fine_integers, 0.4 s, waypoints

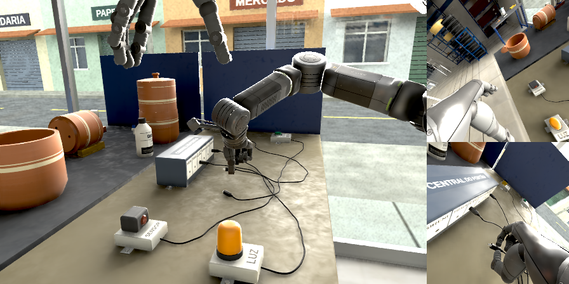R 583 -256 29, -1 -6 -100, 0 -100 6, 0, tips 17 35 105, 21 56 107, 7 43 68, -9 40 60, -21 40 55. L 578 200 357, 0 0 -100, -100 0 0, 96, tips 15 12 123, 21 -106 124, 4 -106 125, -13 -107 122, -28 -104 102. Base. Camera 448 568 351, 22 -94 -26, -98 -22 -3
58284,-25587,2897,30826,36,-83,0,1737,3535,10540,2086,5597,10736,658,4342,6808,-947,3988,6022,-2110,3976,5478,57761,19986,35691,22220,-22179,-22,9600,1507,1200,12308,2107,-10565,12424,400,-10618,12530,-1252,-10691,12154,-2812,-10437,10222,0,0,0

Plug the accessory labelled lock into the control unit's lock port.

63476,-25954,2942,30260,-1386,-145,0,1886,4464,10062,2088,4619,10185,659,4346,6311,-947,4088,5721,-2130,4124,5141,57815,20045,35634,22212,-22170,-22,9600,1507,1200,12308,2107,-10565,12424,400,-10618,12530,-1252,-10691,12154,-2812,-10437,10222,-11,0,-1
